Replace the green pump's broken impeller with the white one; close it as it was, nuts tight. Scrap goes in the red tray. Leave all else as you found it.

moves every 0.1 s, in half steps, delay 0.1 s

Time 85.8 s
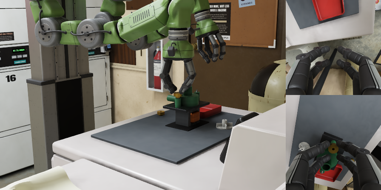C513 R525563541499600500409499541014t519485647i518515647m482515647r482485647e459521575 L567550618526595484450527582016t518516647i518484647m482484647r482516647e495533661

R497498500500612500500
R497498500500612500500
R497498500498614499500
R497498500500614500500
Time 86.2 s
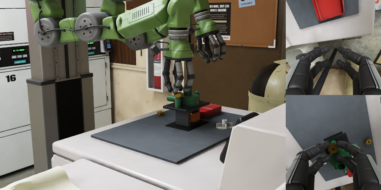C513 R525563541499600500467500594014t519485647i518515647m482515647r482485647e458516575 L567550618526595484450527582016t518516647i518484647m482484647r482516647e495533661

R497498500500612500500
R497498500500612500500e500488500
R497500500500612500500
R499498502500614500500e501500498
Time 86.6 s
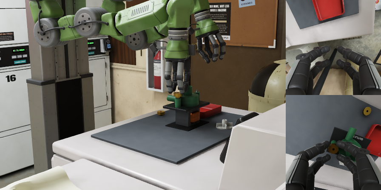C513 R525563541500600500545500589014t519485647i518515647m482515647r482485647e457512576 L567550618526595484450527582016t518516647i518484647m482484647r482516647e495533661

R497496500500614500500e501504498 Le500496500
R496500502500612500500
R497498500500612500500e501496498
R497500500500612500500e503504500
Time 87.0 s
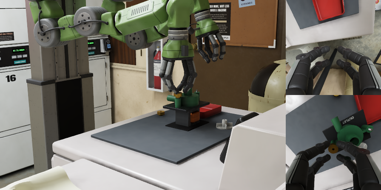C513 R525563541500600500596500528014t519485647i518515647m482515647r482485647e456512576 L567550618526595484450527582016t518516647i518484647m482484647r482516647e495532661

R497498500500614500500e501504498
R497498500500612500500e501502498
R497500500500612500500
R499506502498614499500e500504500 Le501498498
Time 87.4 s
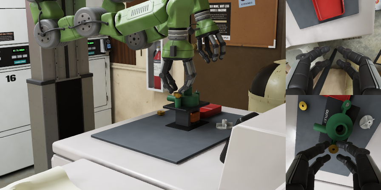C513 R525563541500600500587500450014t519485647i518515647m482515647r482485647e457512576 L567550618526595484450527582016t518516647i518484647m482484647r482516647e495532661

R497510500498602499500
R496518502500582500500
R497514500500554500500
R497508500500524500500
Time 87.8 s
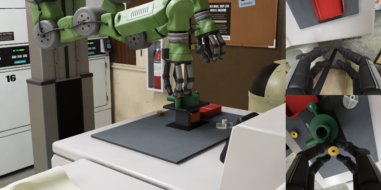C513 R525566541500600500537500407014t519485647i518515647m482515647r482485647e456512576 L567550618526595484450527582016t518516647i518484647m482484647r482516647e495532661

hold
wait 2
Rt500506500i500495500m500494500r500506500
R499498502500498500500
R499498502500496500500t500506500i500495500m500494500r500506500
